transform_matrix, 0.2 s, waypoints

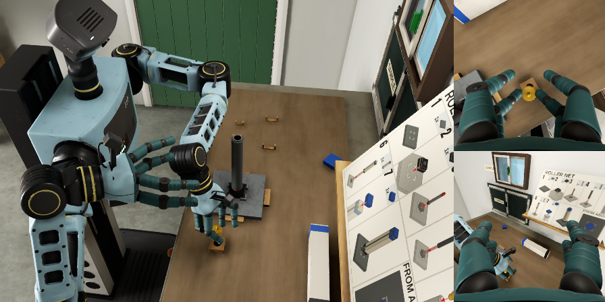R 352 -299 445, 85 49 -19, 51 -85 12, 112, tips 19 -66 131, 19 66 131, -19 66 131, -19 -66 131. L 405 -188 107, 37 -21 -91, -50 -87 0, 43, tips 18 30 131, 19 -30 131, -19 -19 131, -19 18 131. Base. Camera 508 -774 993, -10 69 -71, 99 14 -1
right matrix: 0.103 0.511 0.853 0.352 0.200 -0.851 0.486 -0.299 0.974 0.121 -0.190 0.445; gripper: 0.112; thumb: 0.019 -0.066 0.131; index: 0.019 0.066 0.131; middle: -0.019 0.066 0.131; ring: -0.019 -0.066 0.131
left matrix: 0.785 -0.500 0.366 0.405 -0.452 -0.866 -0.213 -0.188 0.423 0.002 -0.906 0.107; gripper: 0.043; thumb: 0.018 0.030 0.131; index: 0.019 -0.030 0.131; middle: -0.019 -0.019 0.131; ring: -0.019 0.018 0.131
base: 0.000 0.000 0.000

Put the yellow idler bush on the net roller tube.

right matrix: 0.103 0.511 0.853 0.352 0.201 -0.851 0.485 -0.299 0.974 0.122 -0.190 0.445
left matrix: 0.778 -0.515 0.361 0.409 -0.466 -0.857 -0.219 -0.172 0.422 0.002 -0.907 0.173; gripper: 0.044; thumb: 0.018 0.029 0.131; index: 0.019 -0.031 0.131; middle: -0.019 -0.011 0.129; ring: -0.019 0.010 0.128
